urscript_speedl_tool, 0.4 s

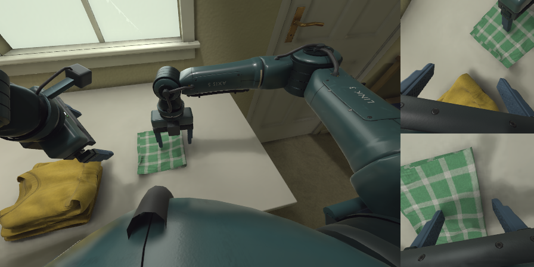R -82 396 316, -4 100 -1, 98 5 20, 83. L -245 257 224, -12 85 51, 65 45 -61, 110. Base. Head -14 48. Camera 1224, 0 75 66, 100 0 0

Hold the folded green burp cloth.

speedl(in_tool([-0.001, 0.001, 0.021, 0.00, 0.00, 0.00]), a=5) # right
rq_move(94) # right
speedl(in_tool([0.000, 0.000, 0.000, 0.00, 0.00, 0.00]), a=5) # left
rq_move(0) # left
set_base([0.000, 0.000, 0.000])
set_head([0.00, 0.00])
